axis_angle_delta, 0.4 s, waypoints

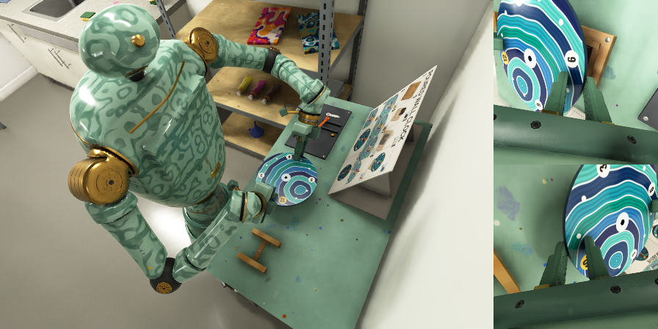R 356 -30 104, 9 56 -82, 15 81 57, 24. L 385 151 106, -10 -57 -82, 14 80 -58, 22. Base. Camera 571 -381 903, -35 46 -82, 91 38 -18

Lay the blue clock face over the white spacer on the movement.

right position: 0.2 3.6 0.1; rotation: 0.72 0.54 0.44 0.7; gripper: 2.1
left position: 0.3 3.5 0.0; rotation: 0.89 -0.32 0.33 0.7; gripper: 1.9
base: 0.0 0.0 0.0
